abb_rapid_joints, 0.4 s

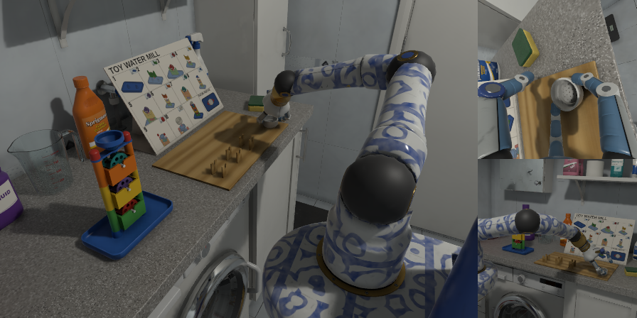R joints 99 72 73 96 63 -47 70, 445 -550 47, 40 -58 -71, -41 58 -70, 65, tips 0 -50 147, 33 15 149, -33 15 149. Torso joints 572. Base. Camera 74 485 559, 37 -76 -54, -91 -42 -2
MoveAbsJ [99.3,71.9,73.0,96.4,62.6,-47.5,70.4], vmax, fine, tool0;
g_MoveTo 65.4;
Set_thumb [0.0,-49.6,146.5];
Set_index [32.7,15.0,148.8];
Set_middle [-33.4,15.0,148.8];
Set_torso [572.1];
Set_base [0.0,0.0,0.0];

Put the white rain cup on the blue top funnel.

MoveAbsJ [100.2,70.9,74.9,96.9,65.0,-47.9,67.8], vmax, fine, tool0;
g_MoveTo 50.8;
Set_index [18.1,13.4,146.1];
Set_middle [-19.2,13.9,146.4];
Set_torso [573.6];
Set_base [0.2,0.1,0.0];
